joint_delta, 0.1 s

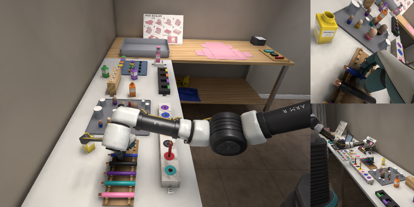R joints 46 15 52 154 90 -101, 587 -383 31, 0 0 -100, -1 -100 0, 8, tips 15 35 124, 24 58 125, 7 58 125, -10 40 62, -21 40 56. Torso joints 375. Base. Camera 479 109 620, -3 -82 -57, -100 1 3

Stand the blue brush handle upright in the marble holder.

R498503528502523488492t501510497i499496499m500495498r500500498l500500499 B500500500
